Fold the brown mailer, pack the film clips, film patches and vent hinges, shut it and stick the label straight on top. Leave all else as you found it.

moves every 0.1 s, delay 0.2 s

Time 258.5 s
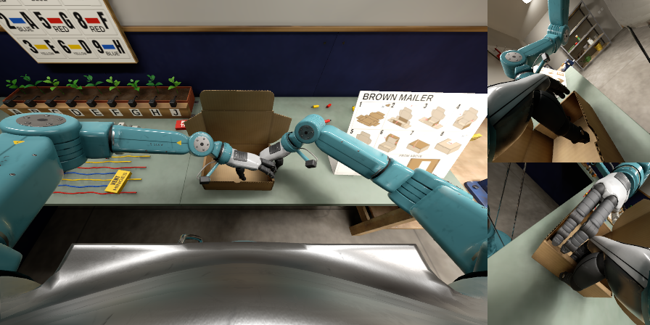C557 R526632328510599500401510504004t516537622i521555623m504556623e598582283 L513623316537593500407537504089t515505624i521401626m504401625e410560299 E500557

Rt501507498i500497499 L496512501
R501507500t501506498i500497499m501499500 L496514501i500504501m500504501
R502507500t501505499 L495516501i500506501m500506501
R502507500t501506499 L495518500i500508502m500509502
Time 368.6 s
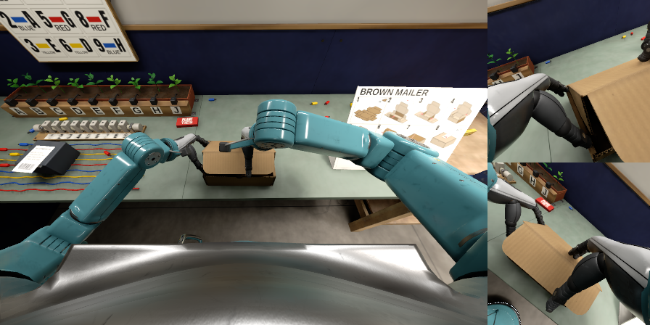C557 R503600320489598485490514599096t515488623i521603625m504606626e581570300 L465620335545590499504498400096t515511622i521393624m504393626e401595255 E500557

Ri500504499 Li497502501
Ri500504499
Lt498495501
Ri500499500
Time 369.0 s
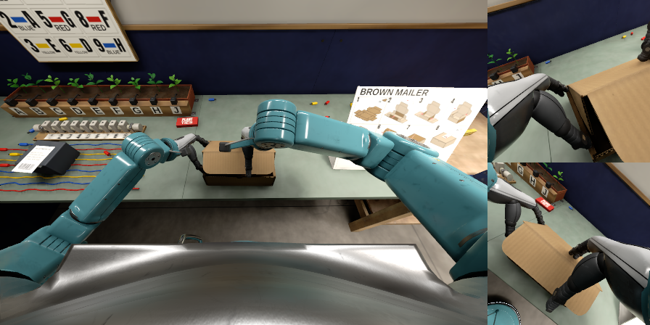C557 R503600320489598485490514599096t515488623i521606624m504606625e581570299 L465620335545590500504498400096t515512622i521394624m504393626e401595255 E500557

Rm499499500
Li498503501
Ri501502499
Ri501503499
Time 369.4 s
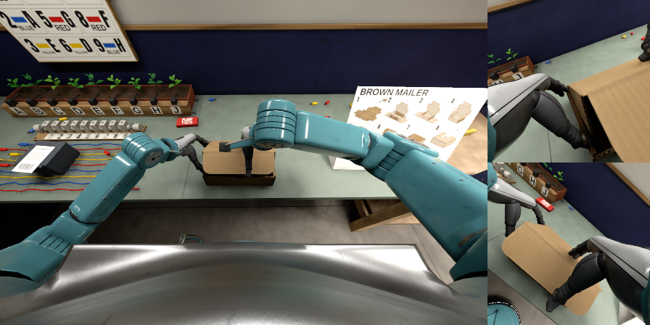C557 R503600320489598485490514599096t515488623i521603625m504606625e581570299 L465620335545590499504498400096t515512622i521393624m504393626e401595255 E500557

Ri501504499
hold
Ri500503499
Ri499500500m500499500 Li497503501
Ri500499500
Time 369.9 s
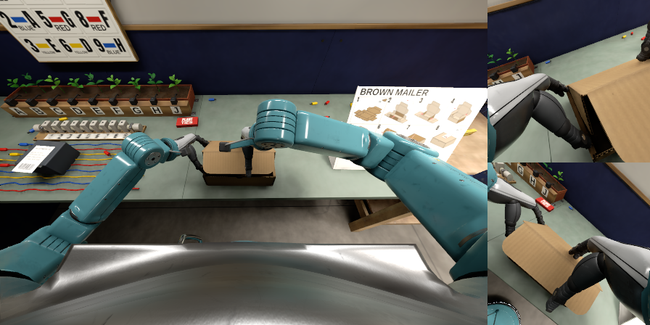C557 R503600320489598485490514599096t515488623i521607624m504607625e581570300 L465620335545590499504498400096t515512622i521393624m504393626e401595255 E500557

Li497504501
hold
hold
R499505509t500507502i500491502m500494501
R499510517t500513502i500485502m500489501
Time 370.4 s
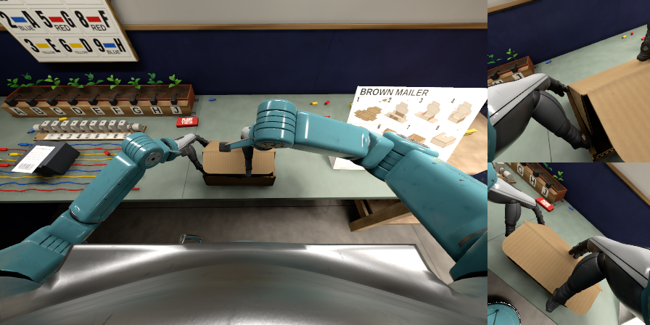C557 R503600320489598485490514599096t515488623i522606624m504607625e581570299 L465619335545590500504498400096t515512622i521394624m504393626e401595255 E500557

R500513520t500514501m501500500
R500513520i500502500m500504500 Lt499495501i498504501
R499511517501499500500t501503501
R499509514503499500500t500499500i499496500m500494500
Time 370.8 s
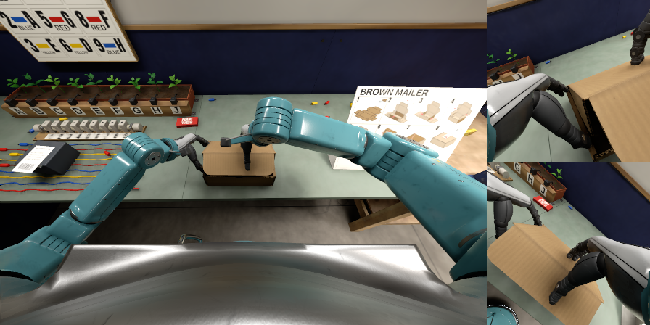C557 R503604327490598485490514599084t515499625i522594626m504603625e581571299 L465619335544590500504498400096t515512622i521394624m504393626e401595255 E500557

R500507508505500500500t501499500m500493500
R500505502507501500500
R500503498508500500500t501506501i500497500m500497500
R500503497508500500500t501505501i500497500
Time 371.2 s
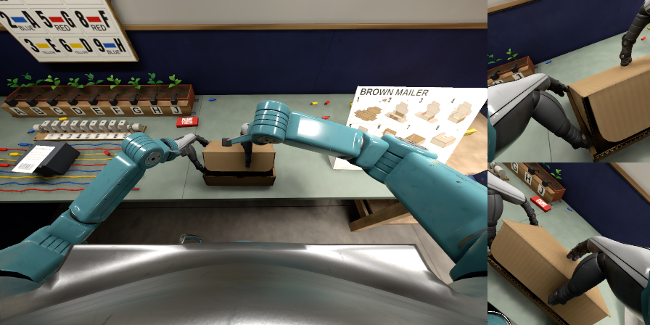C557 R503607330490599491490508599085t515495625i521591626m504598626e582572298 L465620335544590500504498400096t515512622i521394624m504393626e401595255 E500557

R500504497508500500500t500505501i500497500 Li497505501
R499504497508500500500t500505501i500497500m500498500 Li497506502
R499503497508500500500 Li497508502
R500504497509500500500 Li497509502
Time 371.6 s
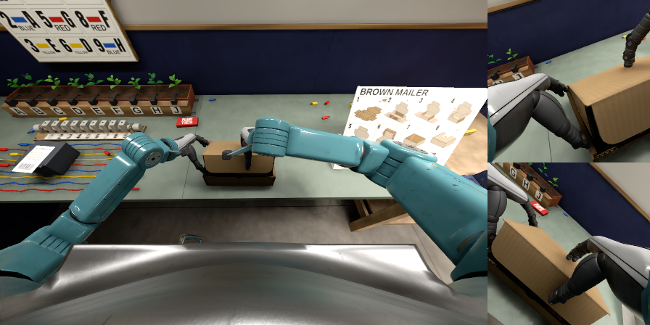C557 R503608329490599502489497599080t515497625i521588626m504596625e583574297 L465620335544590500504498400096t515512622i521394624m504393626e401595255 E500557

R500508496511500500500i500499500m500499500e503505496 Li498509502
R500513495513501500500 Li498509502
R500512496512501500500 Li498510503
R500507498507500500500t500505500 Li497511503
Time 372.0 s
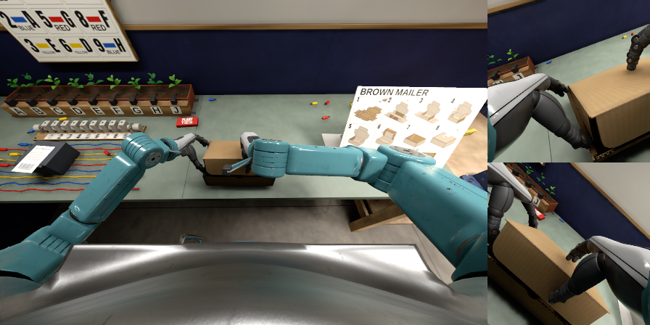C557 R503611327490598517490482598078t515498626i521587626m504594625e584576295 L465619335544590500504498400096t515512622i521395624m504393626e401595255 E500557

Li497512503
Ri500499500m500499500 Li498512503
R500500501i500498500 L500501501500500500500i498512502
Rt500504500i500497500m500498500
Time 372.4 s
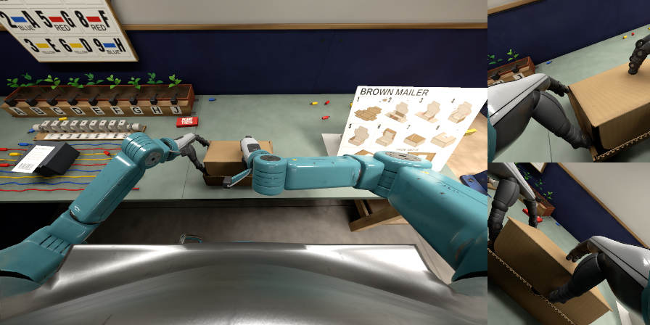C557 R503612326490597523490476596076t515499625i521587626m504594625e584578294 L465619335544590501504499400096t515511622i521397625m504393626e401595255 E500557

Lt499498500
Rt500505500i500497500 Lt501503501i499504501
Ri500496500m500498500 Li500504501
Rt500506501 Lt501504500
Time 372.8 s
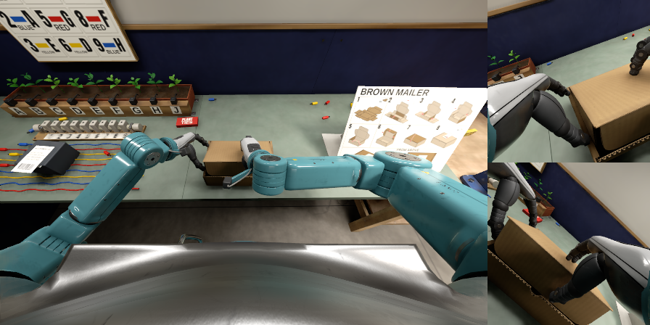C557 R503612326490597523490476596075t515500625i521586626m504592625e584578294 L465619336545590502504500400095t514508623i519404626m504393626e401595255 E500557

Ri500495500m500498500 Li501503500
Lt501502499
R500503500501500500500t500505500 L501504498498500500500i501502500
R500507499505500500500 L502508496497501501500
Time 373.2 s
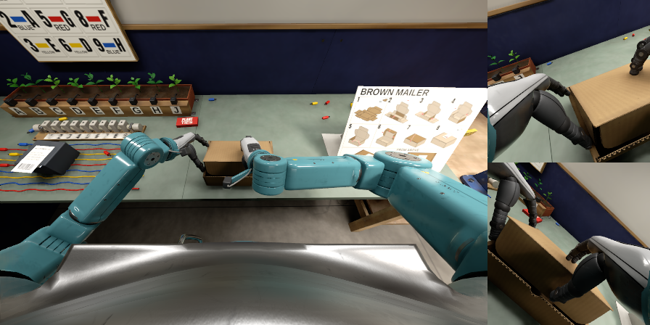C557 R503612326490597523490476596072t515501625i521586626m504590625e584578294 L465619336544590502505500400096t515512623i520404626m504393626e401595255 E500557

R501509499506500500500 L503511495496501501500t500501500i500504501
R501507500504500500500t501505500i500495500m500499500 L503511496t499500500
hold
R500502501
